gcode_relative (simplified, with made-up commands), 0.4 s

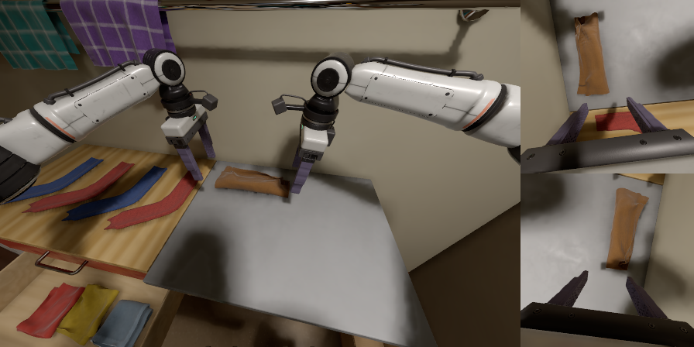R 513 -102 865, 8 9 -99, 98 -18 6, 90. L 563 169 864, 5 -8 -100, -98 17 -7, 91. Base. Head 0 42. Camera 153 0 1196, 74 0 -67, 0 -100 0

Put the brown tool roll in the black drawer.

T1 G91 G1 X18.6 Y7.4 Z-17.6 A-1.3 B1.9 C-0.6 S89.7
T2 G91 G1 X15.8 Y-14.9 Z-17.1 A0.9 B1.2 C-0.3 S90.9
